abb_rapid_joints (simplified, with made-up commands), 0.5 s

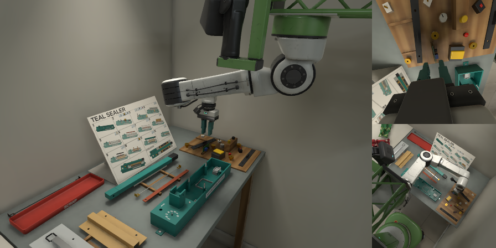R joints -17 75 99 94 -74 -83 11, 713 -256 123, 0 0 -100, -100 0 0, 26. Torso joints 481. Base. Camera 208 762 617, 49 -79 -37, -84 -54 3
MoveAbsJ [-16.8,74.9,98.9,94.2,-74.4,-82.7,10.6], v10, fine, tool0;
g_MoveTo 25.7;
Set_torso [481.0];
Set_base [0.0,0.0,0.0];

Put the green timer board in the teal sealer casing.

MoveAbsJ [-16.4,72.5,101.5,91.5,-71.9,-79.5,11.5], v80, fine, tool0;
Set_base [-0.1,0.0,0.0];
